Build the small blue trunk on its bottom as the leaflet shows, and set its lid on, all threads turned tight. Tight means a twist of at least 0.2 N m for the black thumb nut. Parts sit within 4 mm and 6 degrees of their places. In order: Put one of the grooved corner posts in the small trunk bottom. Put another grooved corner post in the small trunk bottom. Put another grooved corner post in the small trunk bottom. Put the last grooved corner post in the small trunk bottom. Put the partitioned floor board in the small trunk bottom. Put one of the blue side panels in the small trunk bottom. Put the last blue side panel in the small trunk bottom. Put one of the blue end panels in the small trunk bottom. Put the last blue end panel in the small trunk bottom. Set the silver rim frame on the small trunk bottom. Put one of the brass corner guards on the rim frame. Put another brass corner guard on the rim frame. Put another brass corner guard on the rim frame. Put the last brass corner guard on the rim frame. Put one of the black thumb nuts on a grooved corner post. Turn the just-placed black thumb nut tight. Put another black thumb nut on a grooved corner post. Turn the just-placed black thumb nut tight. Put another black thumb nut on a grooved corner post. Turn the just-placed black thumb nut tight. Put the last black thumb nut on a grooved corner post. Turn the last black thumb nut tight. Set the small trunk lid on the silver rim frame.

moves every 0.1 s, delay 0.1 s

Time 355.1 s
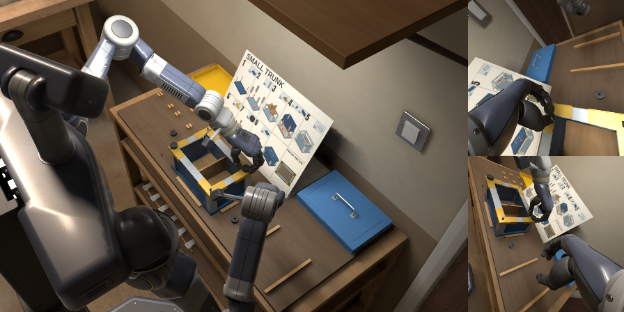C550 R520752413500600500525500597034t515522624i523571626m507572625r490540566l479539559e503756335 L512771468500600501402499521025t517473624i523433625m507433625r491458556l478458551e427678504

L498500497499477500500t499505500i500495500r499501506l500502505e502509501
L499500498500476500500t499502500r500501504l500501503e497526507
L500499501500474500500t499500500i500501500r500500503l500500502
L500499501500467500500r500500502l500499503
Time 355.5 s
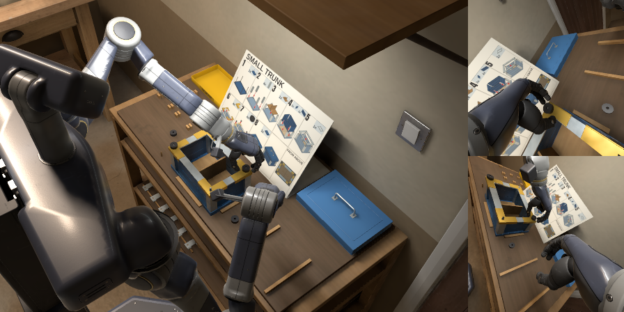C550 R520752413500600500525500597034t515522624i523571626m507572625r490540566l479539559e504756335 L512771468499600500401499485034t516478624i523428625m506429625r490460561l478461555e427686505

L500499499500460500500r500500502
L500499498501457500500r500500502e530516487
L500500498501456500500t500497500i500503500m500503500r500500503l501501502e535511482
L499501498501462500500t500496500i500505500m500505500l501501502
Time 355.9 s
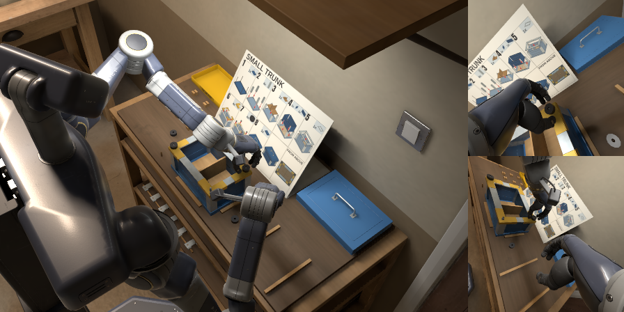C550 R520752413500600500525500597034t515522624i523571626m507572625r490540566l479539559e504756335 L512771468500600500430500429033t515477624i524430625m506429625r490460564l478460558e439693500

L499501498500470500500t500496500i500505500
L498501499500483501500t500496500i500505500m500505500
Lt500496500i500505500m500505500
L498500500500508500500i500505500m500505500e496496503
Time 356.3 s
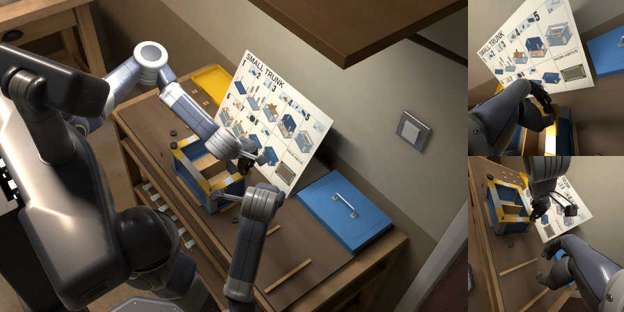C550 R520752412500600500525500597034t515522624i523571626m507572625r490540566l479539559e503756335 L512772468500600500452500412021t515472624i524436626m506436625r490460566l479461560e445696496

L499500500500519500500t500496500i500505500m500505500
L499500500500530500500t500497499i500502499m500502499e477490515
L498500500500540500500t500485495i499507497m500505497r500499498l500500498
L498500500500544500500t502475491i498511495m499509495r500500497e467488517
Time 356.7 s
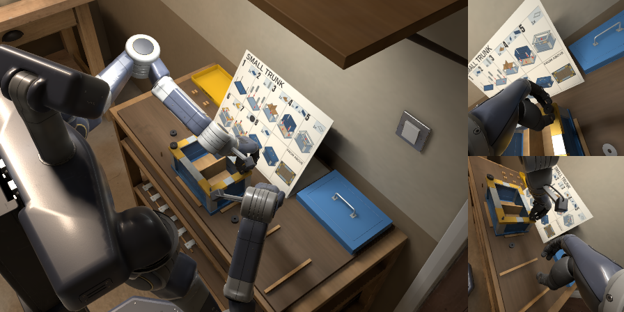C550 R520752412500600500525500597034t515522624i523571626m507572625r490540566l479539559e504757336 L512772468499600500420500441018t516471624i524438625m506438625r490460565l479461559e436692502

L498499500500544500500t502473490i498514495m499512495l501500497
L498499500499538500500r500500497e480484507
L499499500499532500500i498515495r500500497l501499498e492477500
L499499500499529500500l500500498e499475496
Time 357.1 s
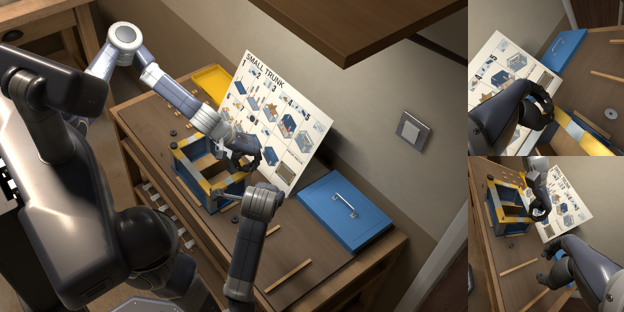C550 R520752413500600500525500597034t515522624i523571626m507572625r490540566l479539559e504756335 L512772468499600500400499495015t516469624i525437625m506439624r490460562l479460556e427684505

L499499500500526499500r500500497l500500498
L499499500500523499500e492509505
L499499500500521500500t500480493i497513496m500508497r500499497l500499498e487533510
L499499500500522500500t500483494i497512496m500507497l500499498e485546510
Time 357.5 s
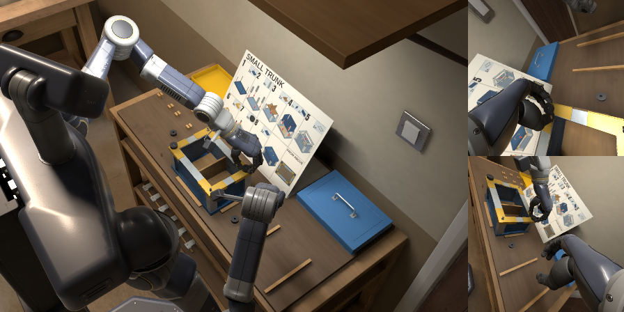C550 R520752412500600500525500597034t515522624i523571626m507572625r490540566l479539559e503756335 L512772468499600501404499527015t516469624i525438625m506439624r490460559l479460554e426682505

L499499500500524500500i497511496l500499498e487548506
L499499500500525500500r499499498l500499498
L499499500500519500500
L499499500500509499500t499482494i498513496r499499499l500499499
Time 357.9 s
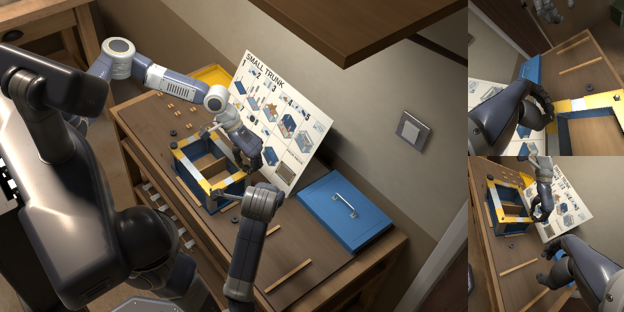C550 R520752413500600500525500597034t515522624i523571626m507572625r490540566l479539559e503756335 L512772468499600500420499560016t517469624i523437625m506439625r490459556l478459551e421703507

Lt499483494i499512496r500498499
hold
Lt499481494i498513496m500508497
L499498499500494500500t499491497i499506498m500504498r500501500
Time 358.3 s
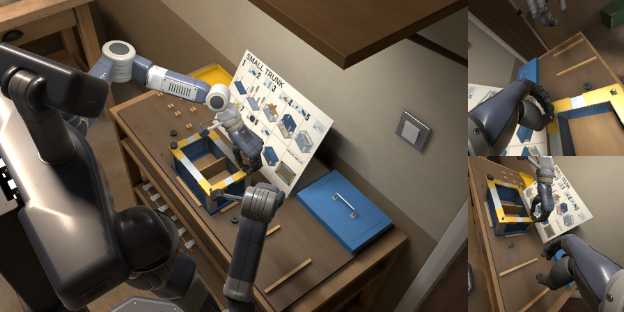C550 R520752413500600500525500597034t515522624i523571626m507572625r490540566l479539559e503756335 L512772468500600500421500562016t517469624i524437625m506439625r490457556l478458551e421703507

L499498499500485500500t500501500i499500500m500499500
L498498499500479500500t501501500i500498500m500498500e503470501
L499498500501476500500t501502500i500497500m500498500
L499499499501476500500t501503500i500496500m500497500
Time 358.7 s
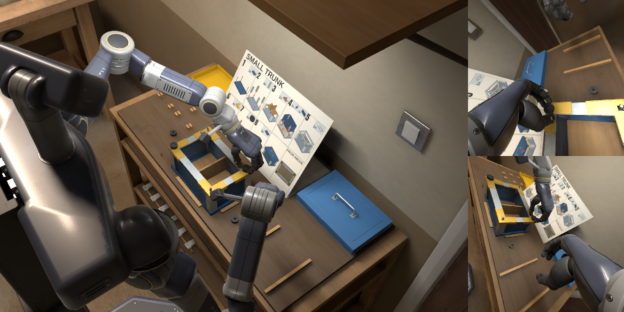C550 R520752413500600500525500597034t515522624i523571626m507572625r490540566l479539559e503756335 L512771468500600500409500541020t516471624i524435626m506436625r490458556l478458551e421696508

L498500498500475500500t500507500i500493500m500493500r500501502l500501502e508484496
L498500498499473501500t499506500r500501506l501502503e502511500
L499500499499470500500i500497500r500501505l501502506e498531503
L500499500500467499500l500501504e502539500
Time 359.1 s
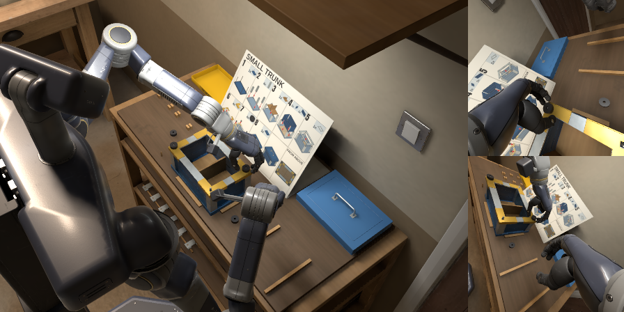C550 R520752413500600500525500597034t515522624i523571626m507572625r490540566l479539559e504756335 L512772468499600500400499497033t516477624i524428626m506429625r490459560l479460554e423693507

L500498500501462499500r500500502
L500499499501458500500r500500502l500500502
L500500498500456500500
L500500499500457500500t499496500i500505500m500505500r500500504l501501503e536513480
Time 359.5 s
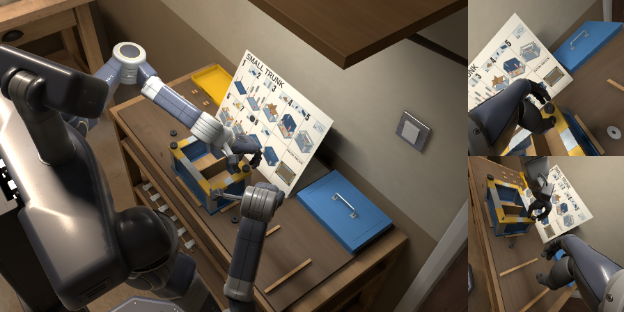C550 R520752413500600500525500597034t515522624i523571626m507572625r490540566l479539559e504757335 L512771468500600499421500439034t516478624i524429626m506429625r490459563l478460558e432705503

L499501499501463501500
L498501499501472501500i500506500
L498501499500485501500t500497501i500506500m500505500
L498500499500498501500t500497501i500506500m500505500e504498498
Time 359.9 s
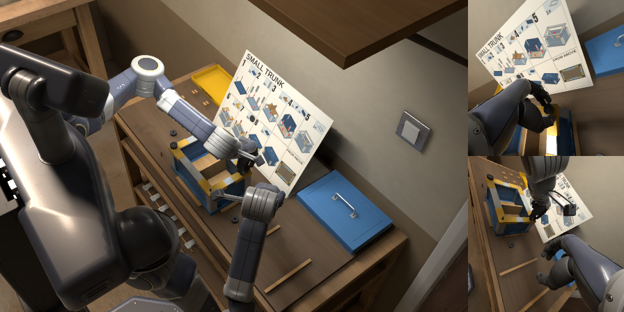C550 R520752412500600500525500597034t515522624i523571626m507572625r490540566l479539559e503756335 L512772468500600500452500412024t515474624i524435626m506434625r490459566l479461560e442709497

L498500500500510500500t500497500i500506500m500505500e494494505
L498500500500521500500t500495500i500501500m500505500
L498500500500533500500t500498499i500503499m500500499e475490516
L498500499500541500500t501488497i499508497m500504498r500500499l500499499
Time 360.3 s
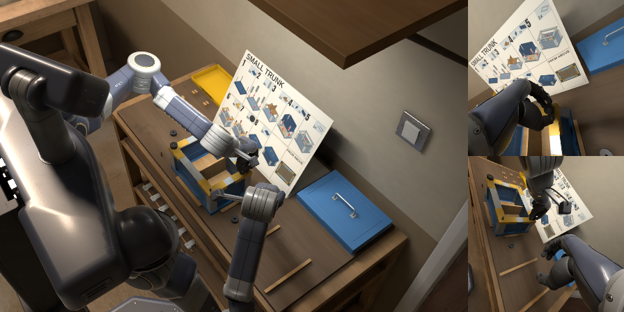C550 R520752413500600500525500597034t515522624i523571626m507572625r490540566l479539559e503756335 L512772468500600500434500425018t515471625i524437626m506439626r490459566l479461560e438707499

L498499499499544500500t502478492i498514495m500508496r500500497l501500497e467488516
L499499499499544500500t502473490i497517494m500512495
L499499499499540500500i497518494r500500497l501500497e478483509
L498499499499535500500r500500497l501500497e490476505
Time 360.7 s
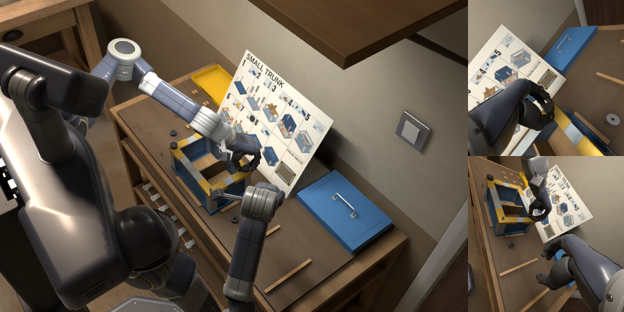C550 R520752413500600500525500597034t515522624i523571626m507572625r490540566l479539559e503756335 L512772468499600500401499488014t516468624i525438626m506440625r490460563l479461557e423699507

L498499499500532500500
L499499499500530500500m499512495r500500497l500500498
L499499499499528500500r500500497l500500498
L499499500499527500500
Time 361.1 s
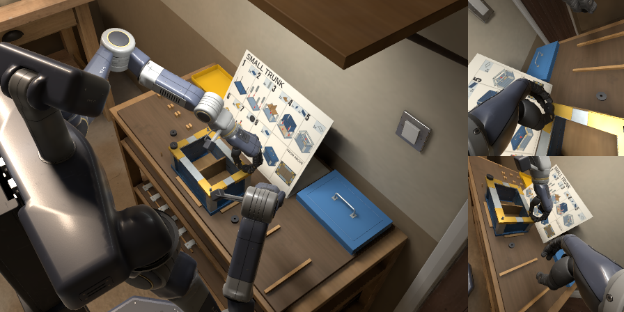C550 R520752412500600500525500597034t515522624i523571626m507572625r490540566l479539559e503756335 L512772468499600501406499533014t517468624i525438626m505441625r490460560l479461554e421696508

L499499500500528500500m500510495r500499497l500499498
L499499499500525499500
L498499499500514499500t498475490i495518493
Le502501500
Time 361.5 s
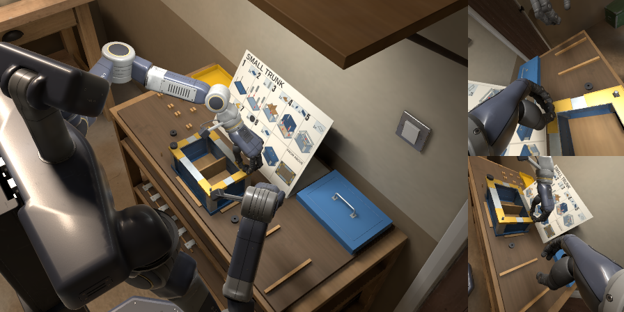C550 R520752413500600500525500597034t515522624i523571626m507572625r490540566l479539559e503756335 L512772468500600500421500561013t519468624i525438626m505441624r491459557l479460552e420704507

Lt496475490i496518493r499499499l500499499
hold
Lt497483494i498512496m501506497
Lt499496499i499503499m500501499r501500500l500501501
L498498499t500501500i499499500m500499500r501501501
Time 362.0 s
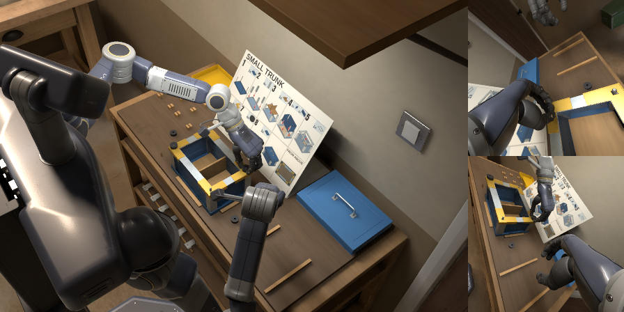C550 R520752413500600500525500597034t515522624i523571626m507572625r490540566l479539559e504757335 L512772468500600500421500562015t519469624i524437626m505440624r490458556l478459551e420704508

Lt500503500i499498500m500498500
Lt500504500i499497500m500497500
Lt499505500i500495499m500495500r500500501
Lt498507500i500492499m501490500r500501502l501501502
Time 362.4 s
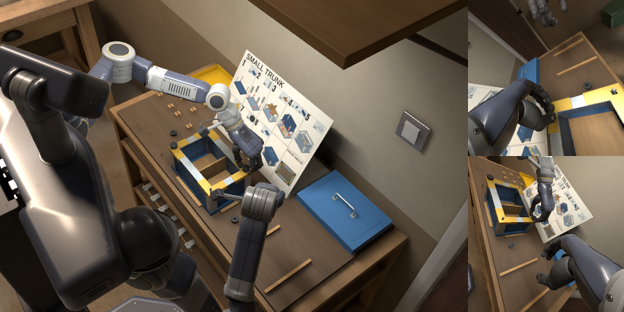C550 R520752413500600500525500597034t515522624i523571626m507572625r490540566l479539559e504757335 L512772468500600500421500562021t519472624i523433626m505437625r491459557l478460552e420704508

Lt497505500i500495499m501490500r499499504l501501505
Lt497503500i500498500m501494500r499501504
L500500500m501499500
Lr500500502l500500502
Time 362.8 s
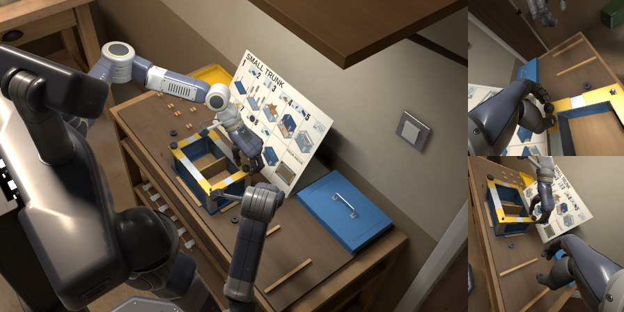C550 R520752413500600500525500597034t515522624i523571626m507572625r490540566l479539559e504757335 L512772468500600501421500562034t516477624i523428626m506428625r490460562l479461557e420704507

Lr500500502l500500502
L499499499500497500500r500500502
L498499499500488500500r500500502
L498499499500479500500r500500502l500500501
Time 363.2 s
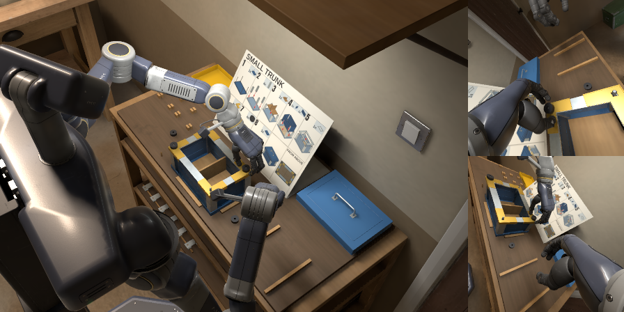C550 R520752413500600500525500597034t515522624i523571626m507572625r490540566l479539559e504757335 L512772468500600500417500555034t516478624i523428626m506428625r490460564l479461559e420703508

L499499499500475500500r500500502e504469500
L499499499500474500500e508472498
L499499498500473500500e502497500
L498500497500469500500e498527500
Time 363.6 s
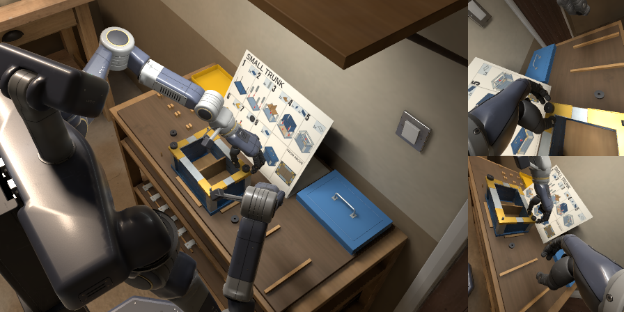C550 R520752412500600500525500597034t515522624i523571626m507572625r490540566l479539559e503756335 L512772468499600500402499519034t516478624i523428626m506429625r490460566l478461559e421694508

L499500499500465500500e499544498
L501498501500463499500e507542493
L500498500501466499500
L499499500501473500500
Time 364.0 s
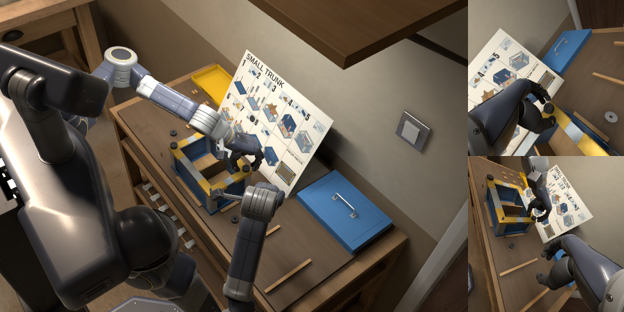C550 R520752413500600500525500597034t515522624i523571626m507572625r490540566l479539559e503756335 L512771468500600500405500467034t516478624i523428626m506429625r490460566l478461559e423710506

L500500499500485500500
hold
hold
hold
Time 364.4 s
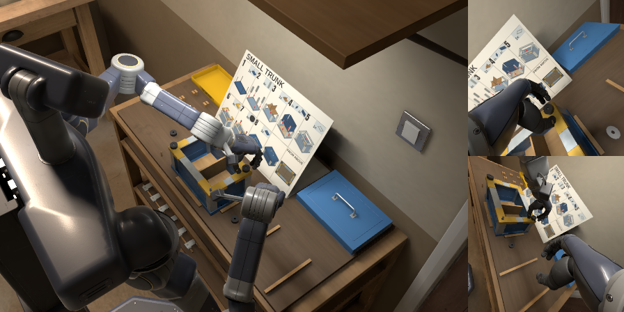C550 R520752413500600500525500597034t515522624i523571626m507572625r490540566l479539559e503756335 L512771468500600500411500455034t516478624i523428626m506429625r490460566l478461559e426712504

L498499500
hold
L499500500501500501500
L499500500501501501500t499496500i500506499m500504500
L498500499
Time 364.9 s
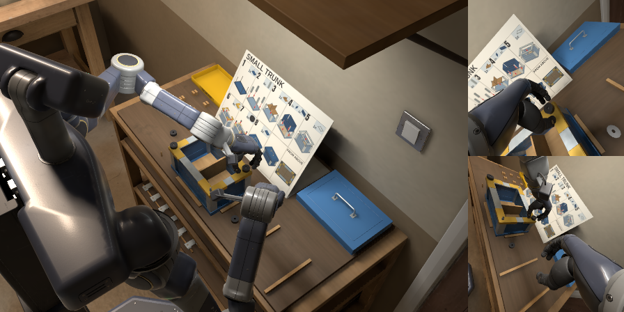C550 R520752413500600500525500597034t515522624i523571626m507572625r490540566l479539559e503756335 L512771468499600501410500455034t516478624i523428626m506429625r490460566l478461559e426711504

L498500499t500496500i500506500m500504500
Lt500496500i500504500m500504500
Lt500496500i500499500m500504500
Lt500496500m500504500
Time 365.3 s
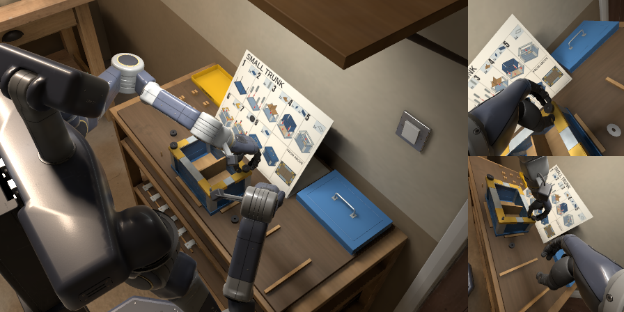C550 R520752413500600500525500597034t515522624i523571626m507572625r490540566l479539559e503756335 L512772468499600501410500456023t515472624i524434625m506434625r490460566l478461559e426712504

Lt500496500i500498500m500504500
Lt500496500m500499500
Lt500499500m500501500
Lt501487496i499507499m500507498r500500498l501499499
Lt502481493i499510497m499511496r500500497l501500497
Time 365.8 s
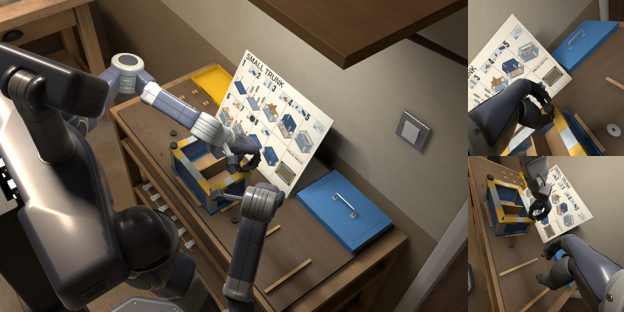C550 R520752413500600500525500597034t515522624i523571626m507572625r490540566l479539559e503756335 L512772468499600501410500456020t515469625i523432625m506435625r490460566l478461559e426712504

Lt502480492i499510497
L500499500500502500500t502477491i499511497m499512495r500500497l501500497
L500499500500511500500t503473488i498512496m500513494r500500497l501500497
L499499500500522500500t503472488i498513496m500513494e486491507
